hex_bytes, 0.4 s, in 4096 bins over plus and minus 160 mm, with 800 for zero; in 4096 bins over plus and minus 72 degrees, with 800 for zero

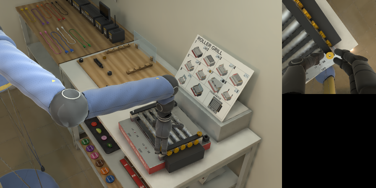R 100 1141 1019, 0 100 1, -22 1 -97, 29, tips 0 -26 176, 15 25 178, -15 25 178. Base. Camera 2160, 0 63 78, 100 0 0

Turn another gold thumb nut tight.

7E78098058018043E9CF8800800800800800800800800800800800800
